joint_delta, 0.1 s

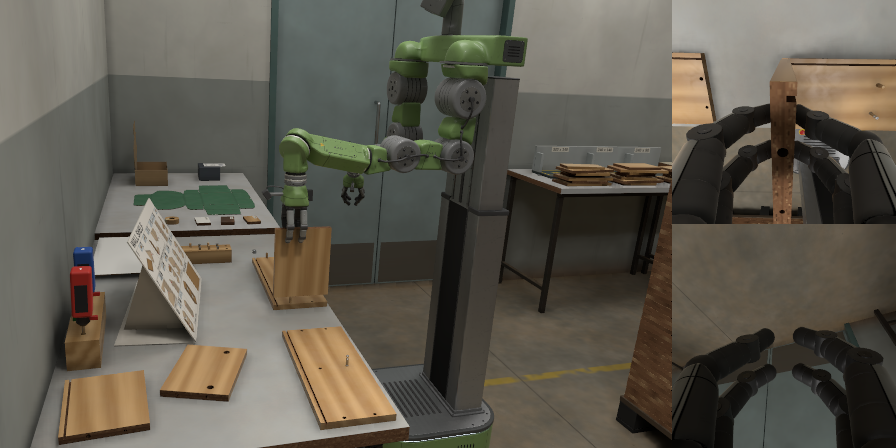R joints 85 -5 49 44 11 -78 -41, 79 -727 67, -15 -39 -91, 94 -34 -1, 15, tips 18 -15 147, 18 16 147, -18 15 147, -18 -15 147. L joints 5 3 77 21 43 -125 129, 568 240 213, 0 2 -100, -1 -100 -2, 9, tips 19 12 145, 18 -13 145, -18 -13 145, -18 12 145. Torso joints 779. Base. Camera 910 1755 704, -28 -92 -28, -96 28 6

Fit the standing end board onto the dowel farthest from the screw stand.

R500500500500500500500499t500501499i500500500m500500500r500500500 L500505493497497503500491t500469480i500545466m500545466r501458470 B500500500
